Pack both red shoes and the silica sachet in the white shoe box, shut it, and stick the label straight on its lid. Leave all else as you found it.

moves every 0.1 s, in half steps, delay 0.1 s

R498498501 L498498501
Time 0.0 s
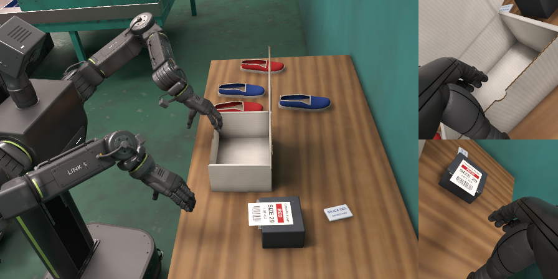C539 R461672410500600500597500476081t513490603i518589604m503590605r489590602l476588586e378625369 L477682493500600500403500524081t513510603i518411604m503410605r489410602l476412586e431630571

R498496501 L498496501
R498486501e503488501 L498486501e502488499
R498474501e503476501 L498474501e502476499
R498458501e503460501 L498458501e502460499
R496446502e503450501 L498446501e501450497
R496434502e501442502 L498434501e499442498
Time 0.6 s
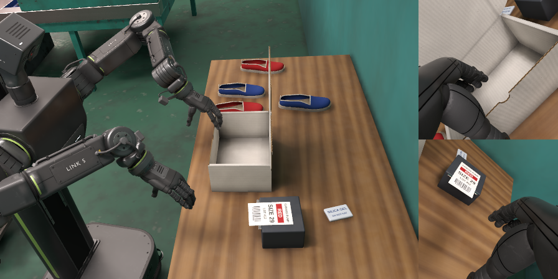C539 R461668410500600500597500476081t513490603i518589604m503590605r489590602l476588586e378620369 L478677493500600500403500524081t513510603i518411604m503410605r489410602l476412586e431624571

R498432501e501442502 L498432501e499442498
R497438499e501444502 L498438501e501444497
R497442499e503446501 L497442499e501446497
R497446499e503448501 L497446499e502448499
R498446501e503448501 L497446499e502448499
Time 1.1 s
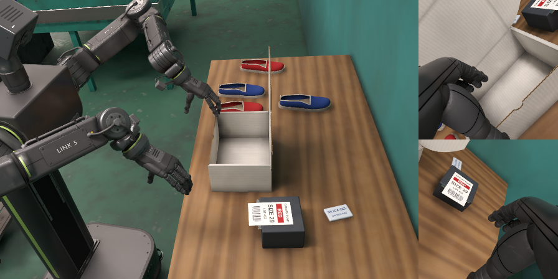C539 R461656410500600500597500476081t513490603i518589604m503590605r489590602l476588586e378610369 L478665493500600500403500524081t513510603i518411604m503410605r489410602l476412586e431615571

R498448501e503448501 L498448501e502448499
R498446501e503448501 L498446501e502448499
R498446501e503448501 L498444501e502446499
R498444501e503446501 L496444502e502446499
R498444501e503446501 L498446501e502446499
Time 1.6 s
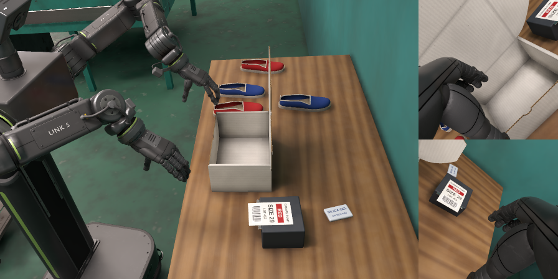C539 R461644410500600500597500476081t513490603i518589604m503590605r489590602l476588586e378597369 L478653493500600500403500524081t513510603i518411604m503410605r489410602l476412586e431602571

R498444501e503446501 L498444501e502446499
R498446501e503446501 L498446501e501446497
R498446501e503446501 L498444501e501446497
R497446499e503446501 L497446499e501448497
R496450500e503448501 L496450500e504450498
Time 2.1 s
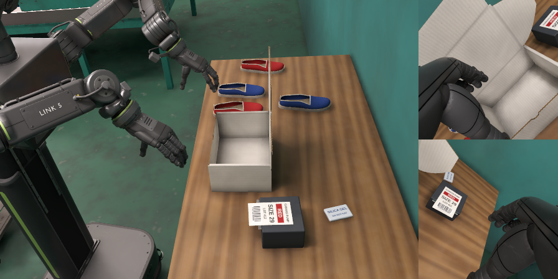C539 R461634410500600500597500476081t513490603i518589604m503590605r489590602l476588586e378588369 L478643493500600500403500524081t513510603i518411604m503410605r489410602l476412586e430593571

R496458500e504450498 L496458502e504452498
R498470501e504464500 L498472501e504464498
R498484501 L498484501
hold
hold
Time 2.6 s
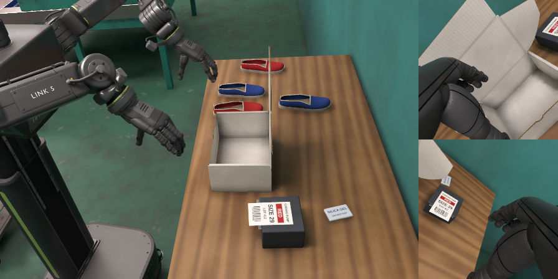C539 R461626410500600500597500476081t513490603i518589604m503590605r489590602l476588586e378579368 L477636493500600500403500524081t513510603i518411604m503410605r489410602l476412586e431584571

hold
R490504492500496500500t500504501i500496501m500496500r500496500l500497502
R481516478500492500500t500510501i500490501m500490500r500490500l500493504
R467534451500482500500t500510501i500494501m500488500r500489500l500492504
R454552429500474500500t500505500i500495500m500495500r500495500l500496502
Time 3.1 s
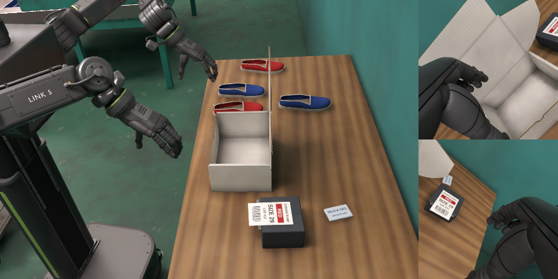C539 R460628408500600500598500478073t513497605i518581606m503583605r490583602l476583588e377580367 L478636493500600500403500524081t513510603i518411604m503410605r489410602l476412586e431584571

R442566412500468500500i500499500r500497500l501497501
R436572404500466500500t500511501i500493501m500498500
R432576401500464500500t500502500i500499500m500498500l500499500e396574455
R432576401500464500500t500506500i500498500
R432576401500464500500t501515499i500493500m500495500
